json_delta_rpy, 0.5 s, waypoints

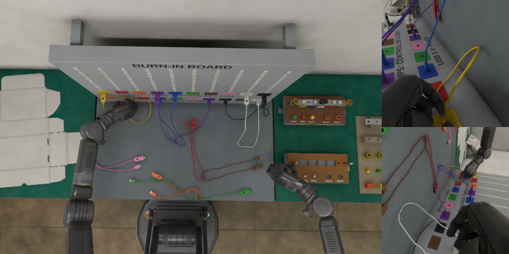R 408 -422 163, 81 0 -59, 0 100 0, 17, tips 17 25 107, 17 69 108, 7 44 75, -10 40 66, -21 40 59. L 667 208 80, 82 0 -57, 3 100 5, 4, tips 19 -33 106, 18 -59 109, 6 -45 62, -10 -43 56, -22 -41 51. Base. Camera 403 -62 1275, 13 -1 -99, 1 -100 1

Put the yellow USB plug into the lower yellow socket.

{"right": {"position": {"x": -0.2, "y": 0.0, "z": 0.0}, "thumb": {"thumb_x": 0.2, "thumb_y": -0.1, "thumb_z": 0.0}, "index": {"index_x": 0.6, "index_y": 0.4, "index_z": -0.2}, "middle": {"middle_x": 0.0, "middle_y": 0.0, "middle_z": 0.1}, "ring": {"ring_x": 0.0, "ring_y": 0.3, "ring_z": -0.3}, "little": {"little_x": 0.3, "little_y": 0.0, "little_z": 0.0}}, "left": {"position": {"x": 6.2, "y": 1.5, "z": 0.0}, "rotation": {"roll": -1.4, "pitch": -0.2, "yaw": -0.1}, "grip": 0.00, "thumb": {"thumb_x": 0.7, "thumb_y": -18.7, "thumb_z": -10.6}, "index": {"index_x": 4.5, "index_y": 19.5, "index_z": -12.4}, "middle": {"middle_x": 0.0, "middle_y": 0.8, "middle_z": 0.6}, "ring": {"ring_x": -0.3, "ring_y": -0.5, "ring_z": 0.4}, "little": {"little_x": 0.4, "little_y": 0.0, "little_z": 0.1}}, "base": {"forward": 0.1, "left": 0.0, "turn_left": 0.0}}
